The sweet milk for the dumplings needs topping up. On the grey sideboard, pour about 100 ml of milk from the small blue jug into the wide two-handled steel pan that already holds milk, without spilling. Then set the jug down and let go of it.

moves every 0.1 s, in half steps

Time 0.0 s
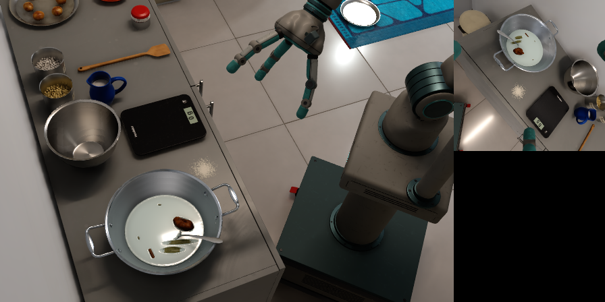C556 R542732457449568448425495567184t500394679i591553679m409553679e683675483

Rt500501500i499500500m501500500
R490504509t500512500i490494500m510494500
R471510522498504499500
R450518539499506497500t500510499i491495499m509495499
R433522551499506497500t500507499i491495499m509495499
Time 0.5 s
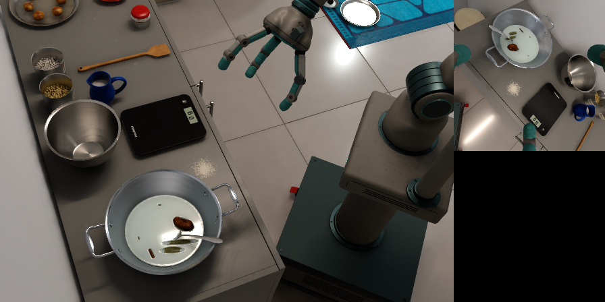C556 R534735464449569449427497569165t500407679i580546679m420546679e676674482

R426526559497508497500t500506500i490494500m510495500
R425528561496508498500t500506500i490494500m510494500
R425530561498508499500t500506500i489494500m511494500
R425530561498508499500t500507500i490495500m510494500
R427530562498508499500t500508500i496497500m504497500
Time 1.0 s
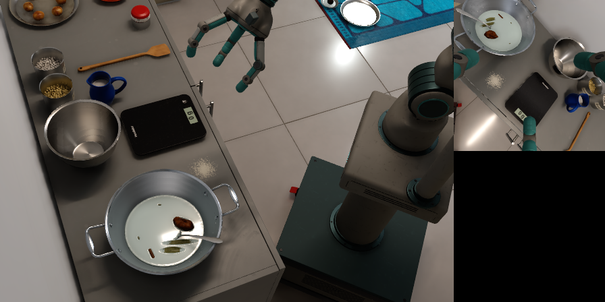C556 R513743481447569450432501573133t500418679i564537679m436537679e651672483

R427532562498508499500t500509500i497498500m503498500
R427532562496510498500t500509500
R429534562496510498500t500501501i492496500m508496500
R429536561498508499500t500511500i479488498m521488498
R429536561498508499500t500503500i495497500m505497500
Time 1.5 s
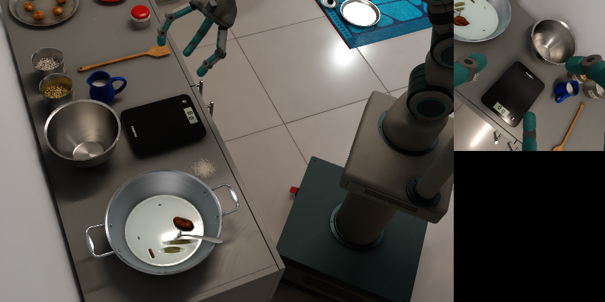C556 R493752498446569452437505578105t500431679i551529678m449529678e628676490

R429536561498508499500t500501499i507504500m493504500
R429538561498508499500t500496500
R428540558498510499500
R428542558498510499500
R429542556496510498500
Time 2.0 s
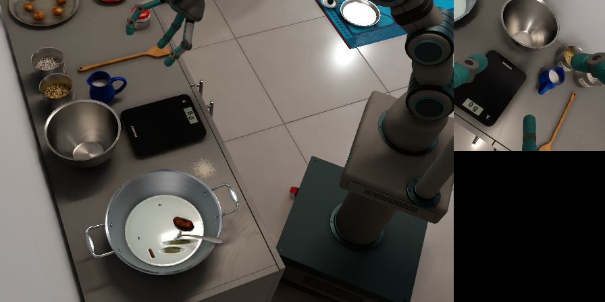C556 R475762513444569454443508582123t500428679i562536679m438536679e607688500

R430544554496510498500
R430548554498510499500
R431552552497510501500
R431556546496512500500
R432560540496514498500
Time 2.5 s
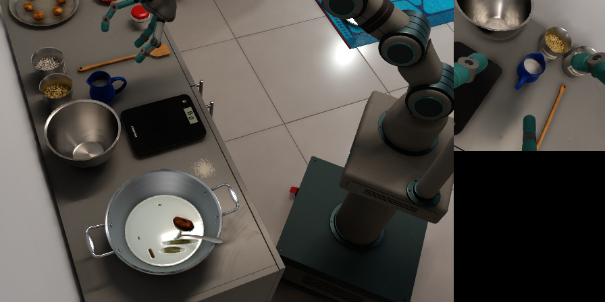C556 R454778529442569457451513586124t500428679i562536679m438536679e588707509

R437560529496514498500
R444562517496512500500
R458556506496512500500
R471546496496510500500
R482524492497506501500
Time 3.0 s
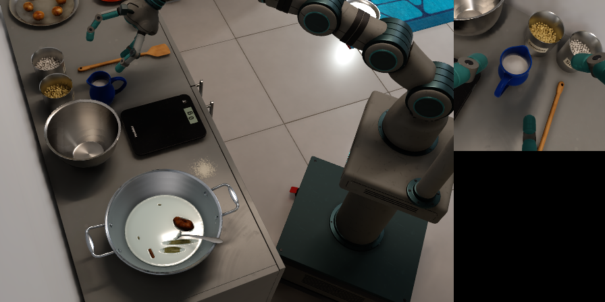C556 R443793532439569460460517590124t500428679i562536679m438536679e578724512

R493510495500504500500
hold
hold
R501504498t500501500i499499500m501499500
R500516491t500505500i495497500m505497500
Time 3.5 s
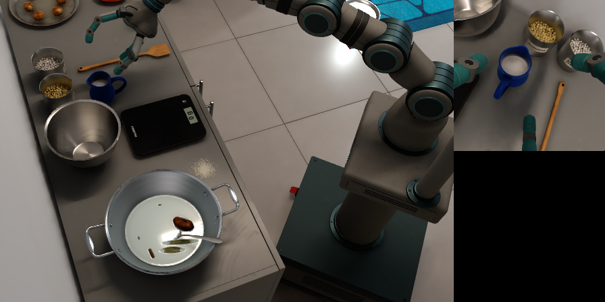C556 R442795532439569461461517591123t500429679i562536679m438536679e578725512

R499532482
R493548475500502500500t500505500i495497500m505497500
R488556473t500505500i496497500m504497500
R487556475t500505500i496497500m504497500
R486546478t500505500i496498500m504498500
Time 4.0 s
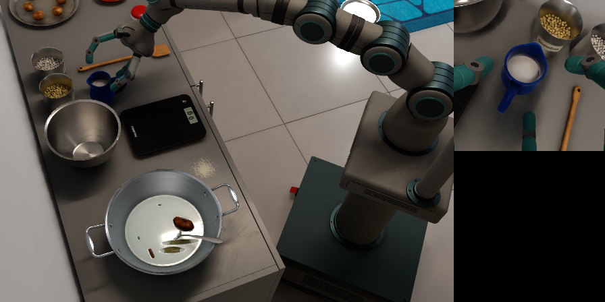C556 R440807526439569461462517591107t500436679i555531679m445531679e575729509

R488538484t500505500i496498500m504498500
R490532487t500505500i496498500m504498500
R491524490t500505500i496498500m504498500
R491518490t500505500i496498500m504498500
R494514493t500505500i496498500m504498500
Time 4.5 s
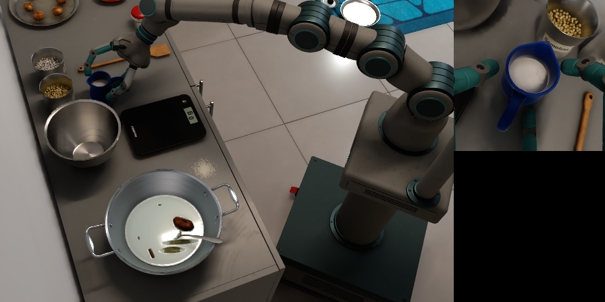C556 R437816522439569461462517591093t500445679i549528679m451528679e573735508

R496512494t500505500i496498500m504498500
Rt500505500i496498500m504498500
Rt500505500i496498500m504498500
Rt500506500i496498500m504498500
Rt500506500i496498500m504497500
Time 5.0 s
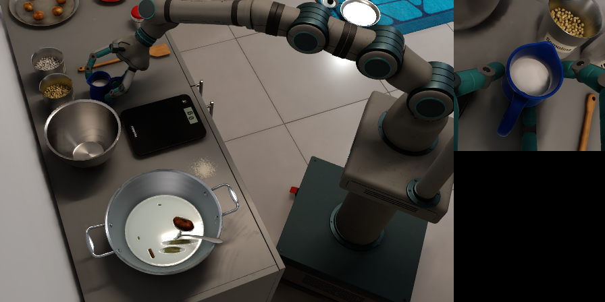C556 R436817521438569461462517591080t500452679i544526679m456526679e572736508

Rt500506500i496497500m504497500
Rt500501500i496497500m504497500
Ri496498500m504498500
Rt500503499i499500500m501500500
Rt500512497i489494497m511494497
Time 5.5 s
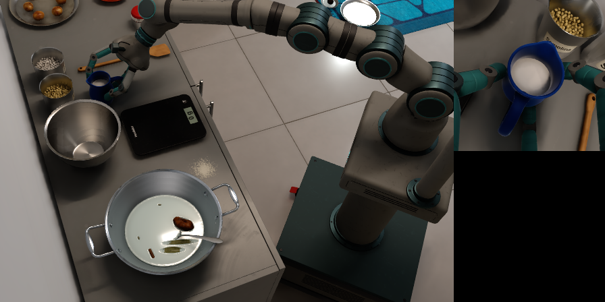C556 R436817521438569461462517591072t500455679i540523679m460523679e572736508

Rt500520493i479487491m521488491
Rt500525491i472483487m528483487
Rt500523491m526483488
hold
Ri474483488m524485489
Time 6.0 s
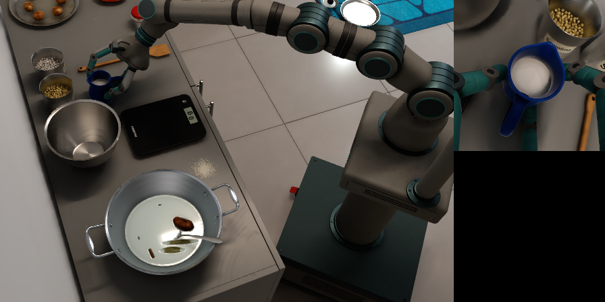C556 R436817521438569461462517591066t500458679i538523678m464522678e572736508

Rm523485489
hold
R502500501
R502486501
R500468500i474482488
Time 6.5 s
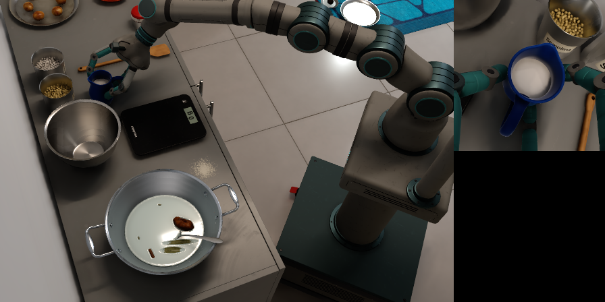C556 R437816521439569461462517591066t500458678i538524678m464521677e572735508

R500442496501502498500
R501420492503506497500t500523491i476480488
R509404484504510495500
R515400476502514495500
R520398465502516496500
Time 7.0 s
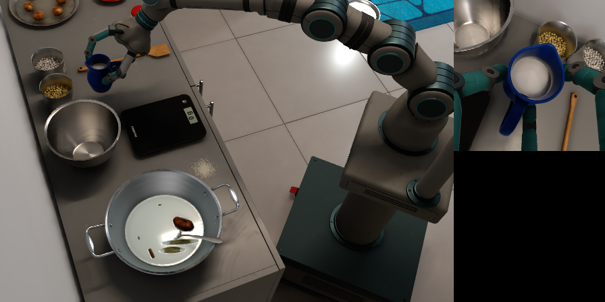C556 R438796518438571467469516594065t500458679i537523678m464521677e578720503

R528408456501516498500
R534416443500516500500i477479488m522486490
R540428435501516498500
R546440426501516498500
R549452419500516500500
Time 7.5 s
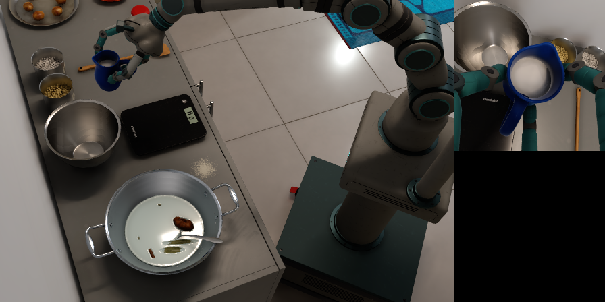C556 R449774500434572479486516598065t500458679i538523678m465521677e593696490

R551464413500518500500
R553472414500518500500
R553484414500518500500
R550490417498518499500
R546498422499516497500
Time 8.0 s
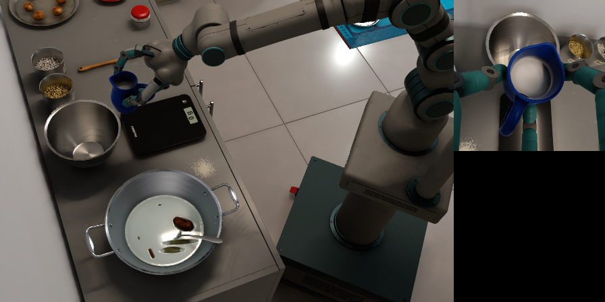C556 R463769477432572490503516599065t500458679i538523678m465521677e611683479

R542500431500514500500i477479488m520485491
R542500431500514500500
R545504424498516495500
R548508416497518492500
R550512413496518485500
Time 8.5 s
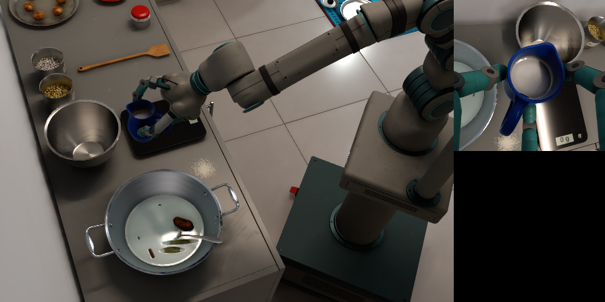C556 R474771458434575499517516597065t500458679i538522678m465521678e621680473

R550514413494518480500
R547518414490518474500
R546520415489518471500i477478487m519486491
R545520417487516470500
R543522423485514469500
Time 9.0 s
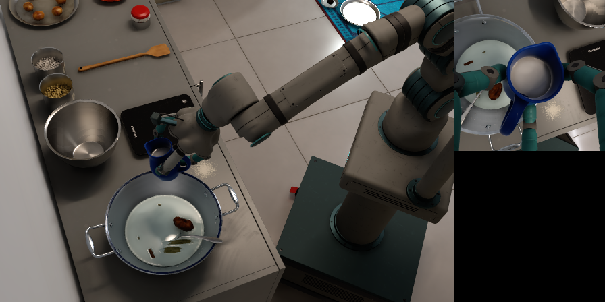C556 R489777433456590501539518590065t500457679i538522678m465521677e619682464

R539524427483514469500
R535526430483512470500
R530524441484510473500
R526522450486510476500
R520516459487508479500t500525491i472484488m524486489
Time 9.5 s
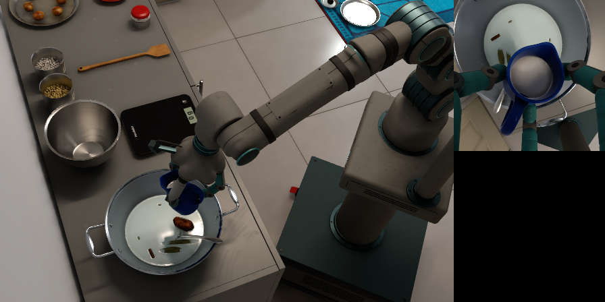C556 R499785416478597493553518583065t500457679i538522678m465520677e611687457

R516514468488504484500
R512510479492504488500
R507506488495504491500
R503500493
Rm525485488
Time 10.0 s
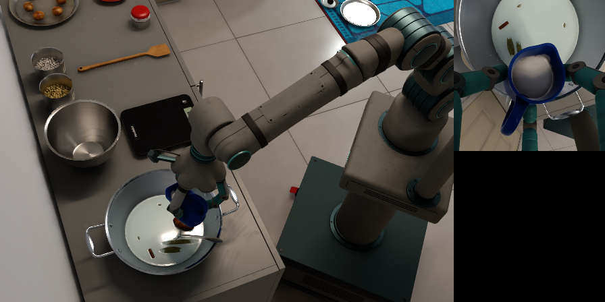C556 R501787411486598488557518580065t500458679i538524678m465521678e608690455

hold
R499496502
hold
hold
hold
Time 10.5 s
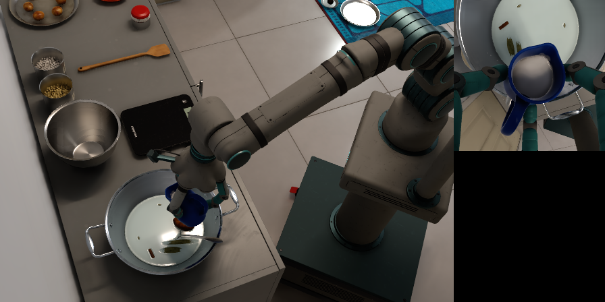C556 R501787411486598488557518580065t500459679i538524678m465521678e608690455

hold
hold
hold
hold
hold
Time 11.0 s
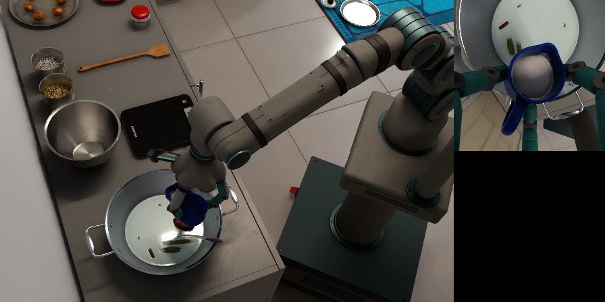C556 R501787411486598488557518580065t500459679i538524678m465521678e608690455

hold
hold
R497496501495498491500
R495498502491498481500
R494498504490500474500
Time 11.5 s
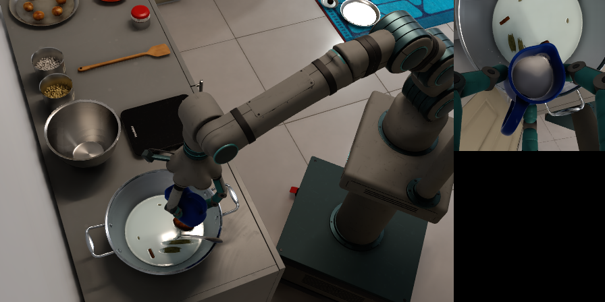C556 R501787411496599484558516580065t500459679i538524678m465521678e604692455

R493500506489500471500
R491500505487500475500
R494500504488500477500
R494500504488500482500
R494502504489500484500
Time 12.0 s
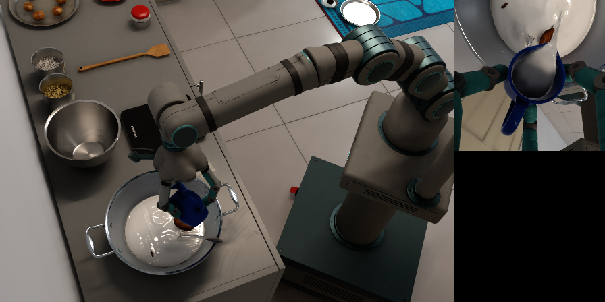C556 R500788412517595473561511579065t500459679i538524678m466521678e591703455

R494502504489500484500
R494504504490500483500
R494504504489500484500
R496502505491500485500
R497500503490500487500
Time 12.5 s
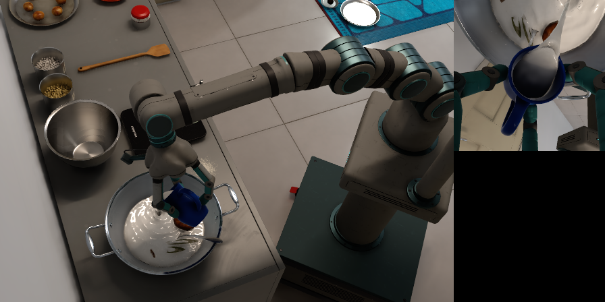C556 R499789412530589465562509578065t500459679i538524678m466521678e582713457

R494502504490500487500
R496500505492500488500
R497498503495500491500
R499498502498500495500
hold
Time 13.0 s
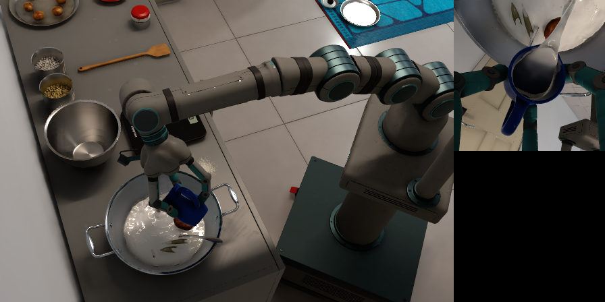C556 R498789413537585461562508578065t500459679i538524678m466521678e577721458

R500498500498500499500
hold
R499498502
hold
R502496501501500503500
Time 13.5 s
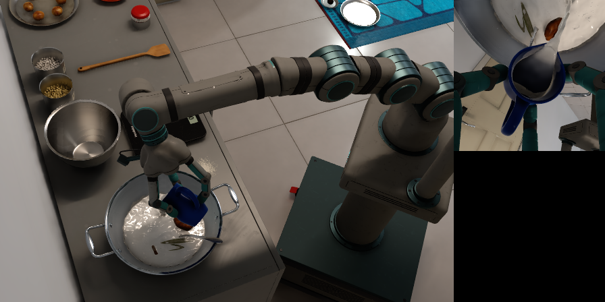C556 R498789413537584461562509578065t500459679i538524678m466521678e577721458

R503496497507500510500
R507492494512502518500
R510492493515502524500
R510488493517500530500
R511488494519498530500
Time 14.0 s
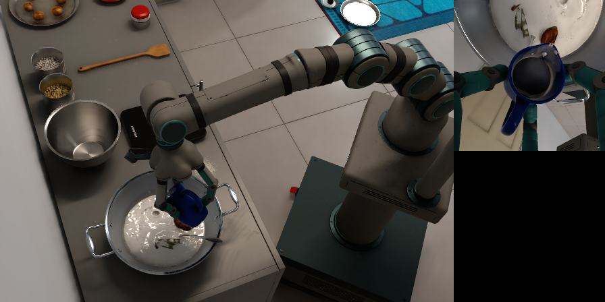C556 R500788412518594472561511578065t500459679i538524678m466521678e588707456

R511486494519500530500
R509490495519500530500
R503486503519498530500
R493480521519496530500
R480472539519494530500
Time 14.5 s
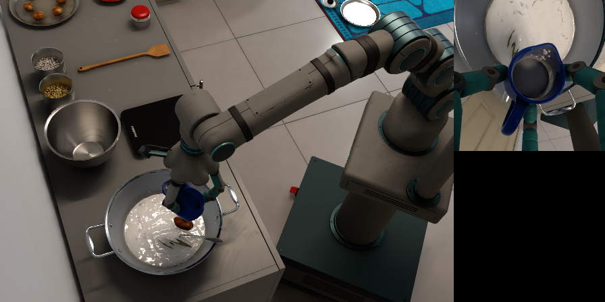C556 R499785415490599490556514582065t500459679i538524678m466521678e603693455

R473470551517490530500
R470468559516488529500
R468470562516488529500
R466470566516488529500
R465474570515486531500
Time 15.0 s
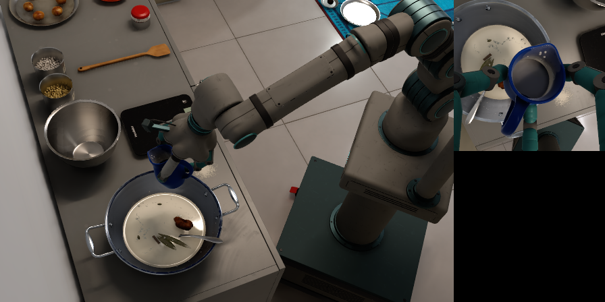C556 R489777432464593502542514590065t500459679i538524678m466521678e613685461

R460474574515486531500
R458476580513484530500
R456476584511484529500
R454478589508484527500
R451482590507482523500
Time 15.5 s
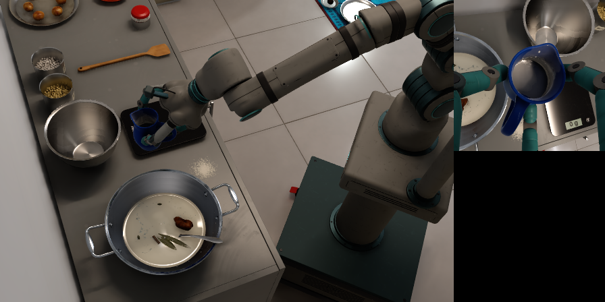C556 R476771455440580503523514596065t500459679i538524678m465521678e619682470

R449484591505482518500
R449486591501482512500
R449488591500482504500
R448494588502482501500
R448500588502482501500
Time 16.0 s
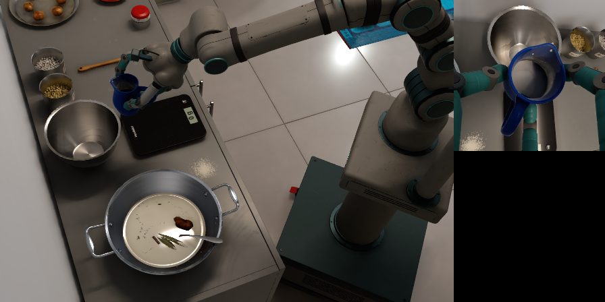C556 R462769479436576493505513599065t500459679i538524678m465521678e611684477

R448504588500482500500
R448512588500482500500
R449522587502482501500
R450532583501482503500
R454542580499482502500
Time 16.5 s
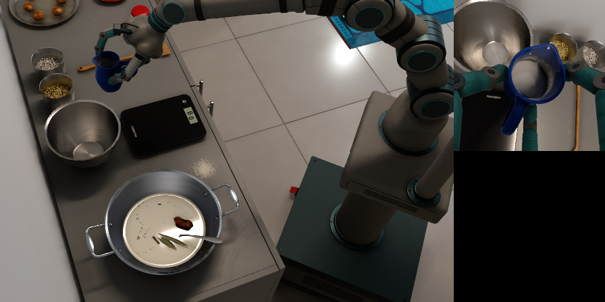C556 R449774500437576483489513599065t500459679i538524678m465521678e594695488

R456556575500484500500
R460566565500484500500
R467578555499484502500
R475584546501484503500
R481586533501486503500
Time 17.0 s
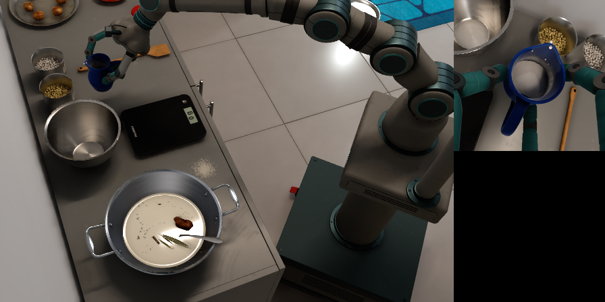C556 R439796518441576473472513595065t500459679i538524678m465521678e578717499

R486582522499488502500
R492568514499492502500
R496550509500494500500
R498536504
R499530502
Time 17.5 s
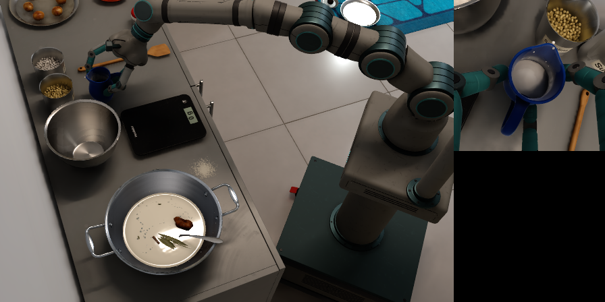C556 R437812520443576469466513593065t500459679i538524678m465521678e572732504

R500522500
R500516500499500502500
R500512500
R501508503
R501502503
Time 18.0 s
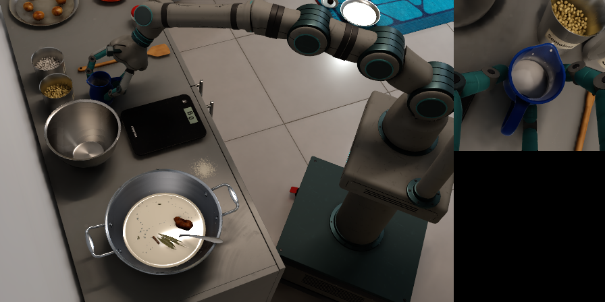C556 R437816521443576469466513593065t500459679i538524678m465521678e572734504

hold
hold
R501502498t500516495i481488493m516490493
Rt500504499i495497499m504497499
Rt500498500i501501500m499501500
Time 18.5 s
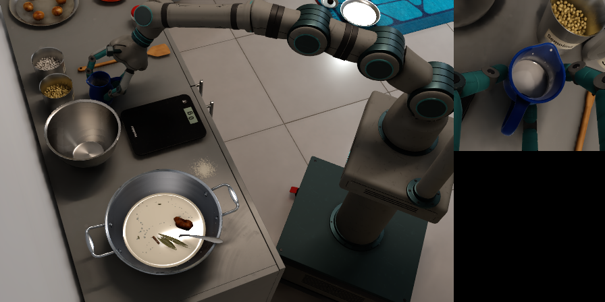C556 R437816521443576469466513593066t500458679i538524679m465522678e572734504

R502500501t500497500i503502500m497502500
R505492504t500493500i505502500m494503500
R507482510t500486500i511505500m487506501
R511464516t500490500i509503500m490505501
R516450523i504501500m493503501
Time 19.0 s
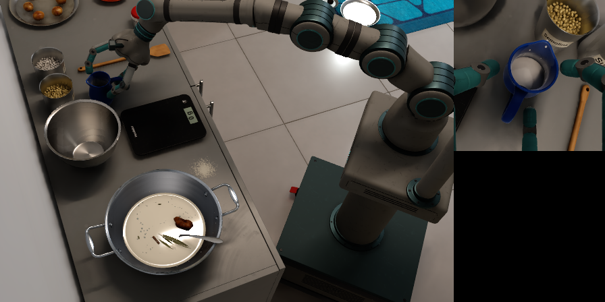C556 R439811523443576469466513593092t500444679i549529679m453528679e573731505

R522430529
R527420534i499499500m499500500
R529412537
R529416537
R524428530
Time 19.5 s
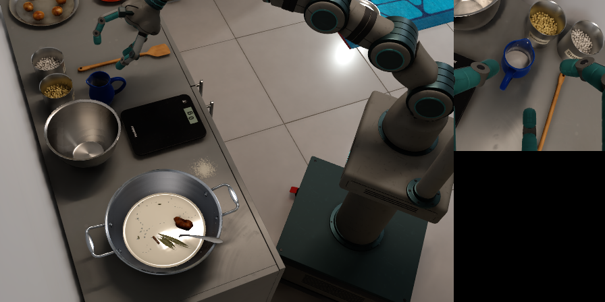C556 R446791532443576469466513593092t500444679i549528679m452528679e580718508

R517446525
R510472513
R503490503
hold
hold
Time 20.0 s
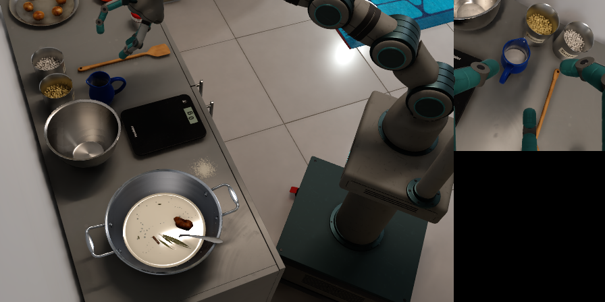C556 R448784535443576468466513593092t500444679i549528679m452528679e582715509

hold
hold
hold
hold
hold
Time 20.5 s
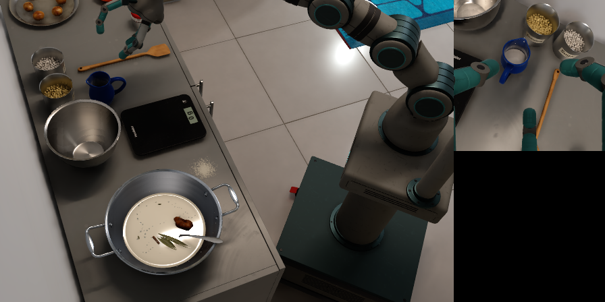C556 R448784535443576468466513593092t500444679i549528679m452528679e582715509

hold
hold
hold
hold
hold
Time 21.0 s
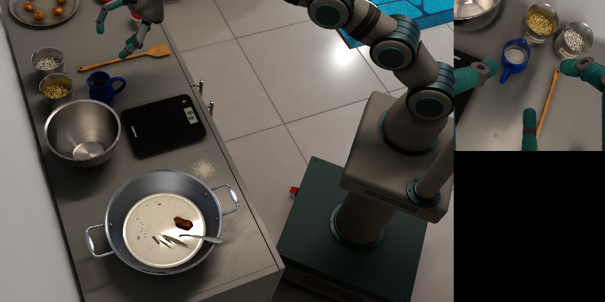C556 R448784535443576468466513593092t500444679i549528679m452528679e582715509

hold
hold
hold
hold
hold
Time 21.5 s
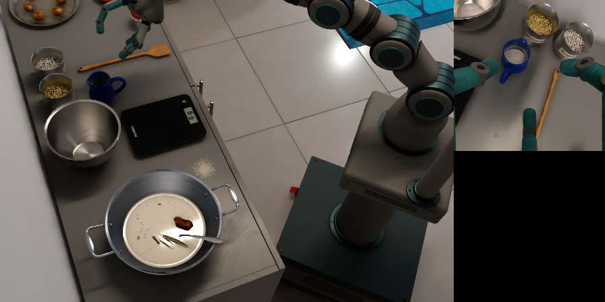C556 R448784535443576468466513593092t500444679i549528679m452528679e582715509

done
